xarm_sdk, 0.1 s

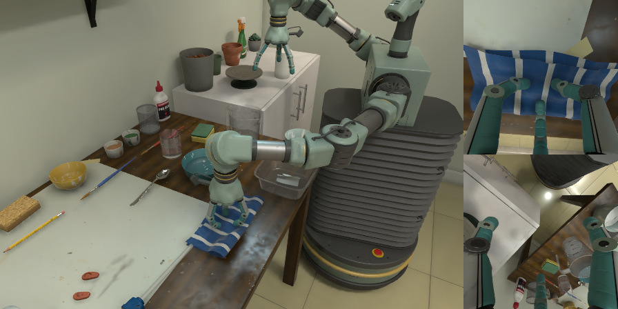R 450 46 243, 0 0 -100, 0 100 0, 142, tips 0 -82 147, 71 41 147, -71 41 147. L 455 668 16, 0 0 -100, 42 -91 0, 40, tips 0 28 147, 25 -14 147, -24 -14 146. Camera 246 1282 679, 25 -79 -57, -96 -29 -1
right.set_servo_cartesian([450.2, 45.5, 243.1, -180.0, -0.1, 179.9])
right.set_gripper_position(850)
right.move_thumb(0.0, -81.8, 146.7)
right.move_index(70.7, 40.8, 146.7)
right.move_middle(-70.7, 40.8, 146.7)
left.set_servo_cartesian([455.1, 667.8, 15.6, -179.9, -0.3, 25.1])
left.set_gripper_position(238)
left.move_thumb(0.0, 27.8, 146.7)
left.move_index(24.9, -13.5, 146.5)
left.move_middle(-23.7, -14.2, 146.2)

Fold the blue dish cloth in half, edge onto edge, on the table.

right.set_servo_cartesian([450.3, 46.1, 243.0, -179.9, -0.1, 180.0])
left.set_servo_cartesian([444.2, 667.4, 12.6, -179.4, 0.0, 35.2])
left.set_gripper_position(241)
left.move_thumb(0.0, 28.9, 146.8)
left.move_index(23.8, -13.7, 146.5)
left.move_middle(-24.3, -14.1, 146.5)
